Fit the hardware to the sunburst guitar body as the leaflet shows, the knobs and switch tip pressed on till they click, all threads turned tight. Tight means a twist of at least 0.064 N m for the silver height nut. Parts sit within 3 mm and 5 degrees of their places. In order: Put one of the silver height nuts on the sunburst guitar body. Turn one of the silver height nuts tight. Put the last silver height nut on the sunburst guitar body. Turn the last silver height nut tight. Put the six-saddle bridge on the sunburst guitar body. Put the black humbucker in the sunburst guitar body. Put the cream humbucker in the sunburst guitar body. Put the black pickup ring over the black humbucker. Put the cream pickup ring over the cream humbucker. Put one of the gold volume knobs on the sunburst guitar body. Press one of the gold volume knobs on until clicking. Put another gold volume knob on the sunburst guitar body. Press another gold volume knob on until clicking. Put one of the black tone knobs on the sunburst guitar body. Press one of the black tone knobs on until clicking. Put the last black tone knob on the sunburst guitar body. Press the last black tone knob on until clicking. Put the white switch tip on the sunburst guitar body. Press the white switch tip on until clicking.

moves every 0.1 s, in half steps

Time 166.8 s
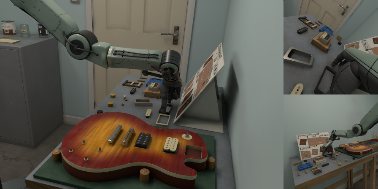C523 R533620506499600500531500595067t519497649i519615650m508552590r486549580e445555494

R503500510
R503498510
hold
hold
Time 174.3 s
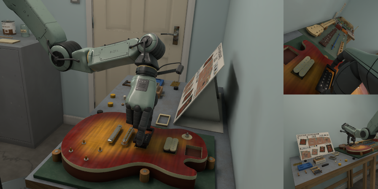C523 R505601417500600500474500403057t520505649i520609650m508554577r486552569e432563482

R499508502
R497508500
R500510500
R500510500
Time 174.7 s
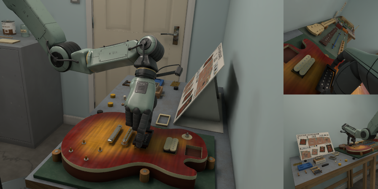C523 R505603418500600500474500403057t520505649i520609650m508554577r486552569e432564482

R500508500
R500508500
R500508500
R499508502
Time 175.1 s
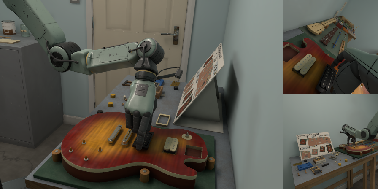C523 R505605418500600500474500403057t520505649i520609650m508554577r486552569e431564483

R499506502
R500504500
hold
hold
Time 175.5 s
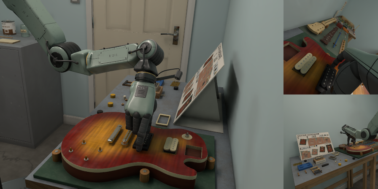C523 R505606418500600500474500403058t520505649i520609650m508554577r486552569e431564483

R500498500t500505500i500496500
Rt500501500i500499500
Rt500499500i500501500
R499498502
Rt500499500i500501500
Rt500499500i500501500
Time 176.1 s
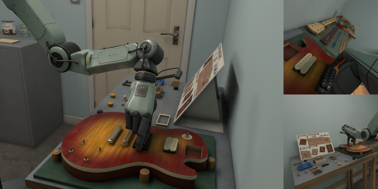C523 R505606418500600500474500403060t520503649i520611650m508554577r486552569e431564483

R500500500t500496500i500504500
Rt500494500i500504500m500499505r500498504
Rm500499508r500499506
Rm500499509r500499506
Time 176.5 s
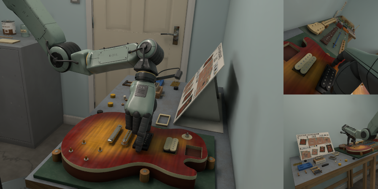C523 R505606418500600500474500403066t519499649i519615650m508553580r486550571e431564483

Rm500500507r500499506
Rr500498505
Rm500500503
hold
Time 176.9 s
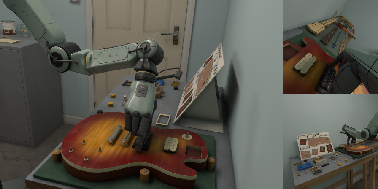C523 R505606418500600500474500403068t519497649i519615650m508553589r486548579e431564483

hold
R500492500
R500482503500500497500
R503470517496500492500
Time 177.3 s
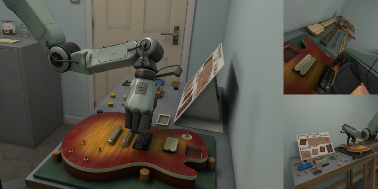C523 R505603418502600500474500403068t519497649i519615650m508552590r486548579e431564483

R506466533490500486500
R511470557484500474500
R516480580481500464500
R521490598484500464500
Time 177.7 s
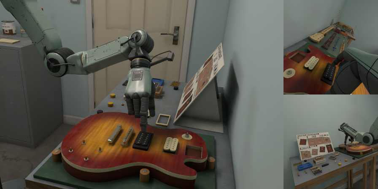C523 R509597432523597488474494404067t519497649i519615650m508552590r486548579e424572492

R526498609489500470500
R532504614498498482500
R537510614505498493500
R538516608510498510500
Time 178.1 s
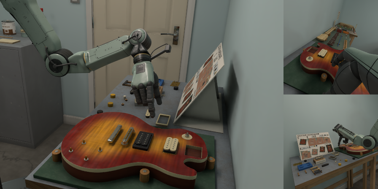C523 R517598457533593487474496404067t519497649i519615650m508552590r486548579e420576503

R539522601514498522500
R535524582514500529500
R532526562514500532500
R527532549512498531500
